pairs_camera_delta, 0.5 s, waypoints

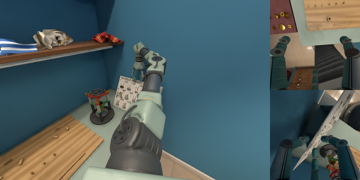R 33 -98 807, 0 84 54, -52 46 -72, 39, tips 0 -28 147, 24 14 146, -24 14 147. L -423 272 148, 0 85 53, 10 -53 84, 142, tips 0 82 147, 71 -41 147, -71 -41 147. Base. Head -84 32. Camera 635, 0 -85 -53

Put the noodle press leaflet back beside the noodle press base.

R: position x=-2 y=+31 z=+15 grip=+1 thumb thumb_x=+0 thumb_y=+0 thumb_z=+0 index index_x=+1 index_y=+0 index_z=+0 middle middle_x=+0 middle_y=+0 middle_z=+0 | L: position x=+0 y=+0 z=+0 rotation rx=+0.0 ry=+0.0 rz=+0.0 | base forward=+0 left=+0 turn_left=+0.0
